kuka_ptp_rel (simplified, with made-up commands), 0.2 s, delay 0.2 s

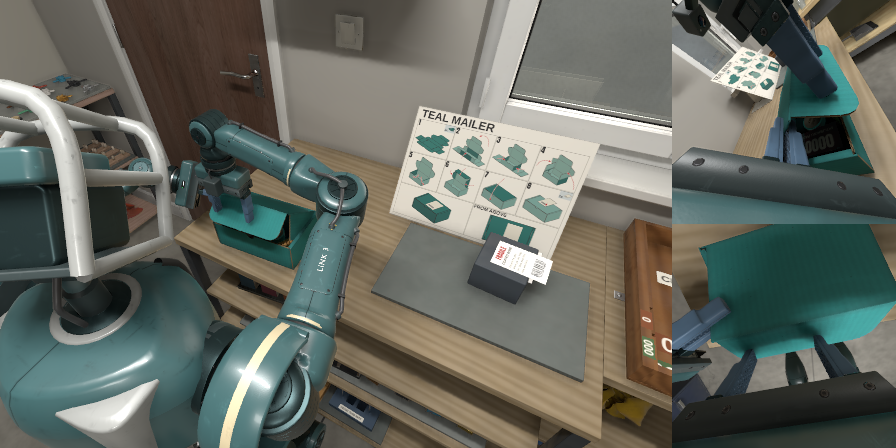R joints 102 -4 -81 79 102 -100 87, 395 102 152, -1 0 -100, -4 -100 0, 80. L joints 40 67 -38 112 131 -45 -115, 462 162 136, 29 -92 -26, -58 5 -81, 4. Torso joints 259. Base. Camera -87 -375 701, 66 30 -69, 39 -92 -2

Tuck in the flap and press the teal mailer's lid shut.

R: PTP_REL {A1 -0.80, A2 -0.20, A3 -0.62, A4 -1.74, A5 -0.94, A6 0.47, A7 -1.76}
L: PTP_REL {A1 0.01, A2 0.02, A3 0.00, A4 0.05, A5 -0.02, A6 0.03, A7 0.04}
L: GRIP(0.3)
